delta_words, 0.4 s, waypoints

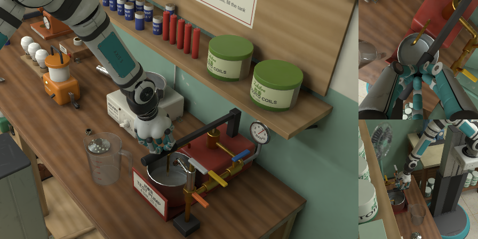R -14 843 928, 25 95 21, 39 10 -91, 14, tips 0 -16 146, 15 -5 147, 10 13 147, -9 9 145, -17 -5 147. Camera 1076, 3 63 78, 100 -5 0

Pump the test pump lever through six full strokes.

R right 11 up 80 away 7 tipaway 0 open 14t500500500i500500500m500500500r487515508l501500500
